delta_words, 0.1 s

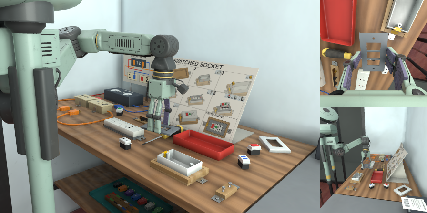R 14 291 844, -1 100 0, -51 0 -86, 65. Base. Camera 384, 1 27 96, 100 -4 0

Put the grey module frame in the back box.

R right 25 near 58 cw 7 close 6 B500500500
